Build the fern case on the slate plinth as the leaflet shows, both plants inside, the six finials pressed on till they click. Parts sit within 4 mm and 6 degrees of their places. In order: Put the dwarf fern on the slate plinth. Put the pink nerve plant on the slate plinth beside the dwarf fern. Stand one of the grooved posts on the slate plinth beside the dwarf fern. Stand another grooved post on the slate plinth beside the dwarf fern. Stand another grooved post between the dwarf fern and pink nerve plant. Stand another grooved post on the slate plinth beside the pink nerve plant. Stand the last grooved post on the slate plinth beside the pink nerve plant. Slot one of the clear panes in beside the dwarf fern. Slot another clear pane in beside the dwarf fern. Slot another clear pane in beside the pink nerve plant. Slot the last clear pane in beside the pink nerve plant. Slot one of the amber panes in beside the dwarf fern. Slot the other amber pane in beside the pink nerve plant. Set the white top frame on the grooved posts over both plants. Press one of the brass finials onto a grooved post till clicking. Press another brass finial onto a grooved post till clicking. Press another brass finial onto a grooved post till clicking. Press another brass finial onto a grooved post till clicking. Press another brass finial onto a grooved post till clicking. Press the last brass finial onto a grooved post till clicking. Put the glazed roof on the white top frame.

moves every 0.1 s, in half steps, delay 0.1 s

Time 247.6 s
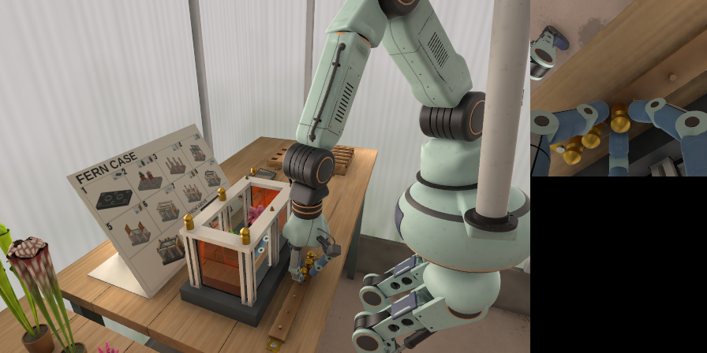C524 R519617380501600500400501505021t500482646i516509646m484510646e554481412

Rt500504500i496498500m504498500
Rt500504500i500499500m500499500
Rt500501500i499499499m501499499
Rt500515492i479488487m520488487
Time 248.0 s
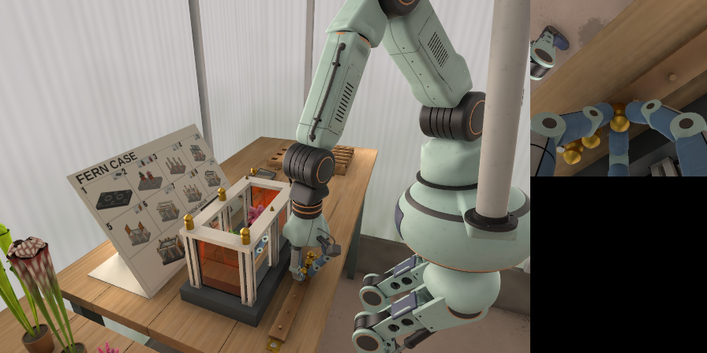C524 R519616380500600500400500505015t500486647i514508647m486508647e554481412

Rt500529479i463479467m537479467
Rt500537468i456475449m544475450
R500492500t500536469i458476451m543476451
R500482500t500535471i458477452m542476452
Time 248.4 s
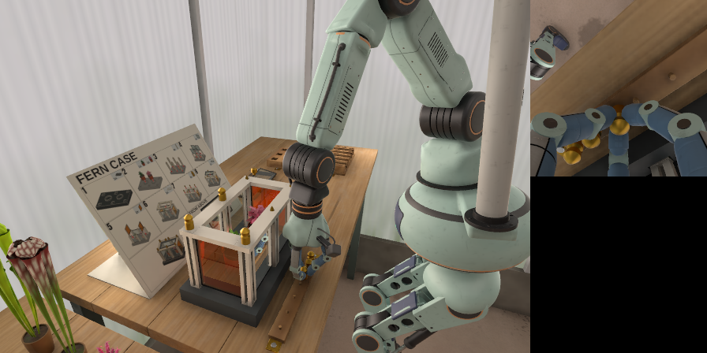C524 R519616380501600500400501505008t500489644i511506645m489507645e554481412

R500476500t500534472
R500478500
R500486500
hold
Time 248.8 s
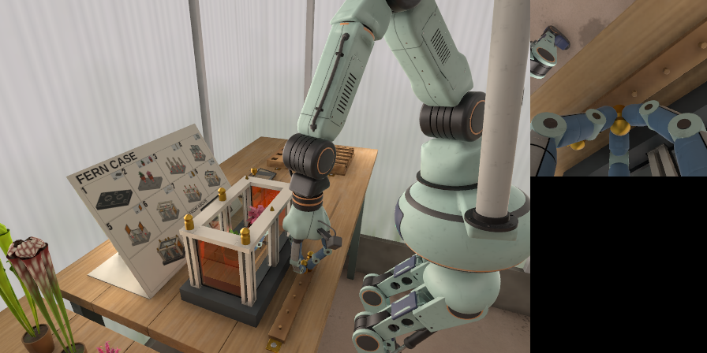C524 R519612380500600500400500505008t500490644i511506645m489507645e557478413

hold
R500486500
R500466500
R500442500
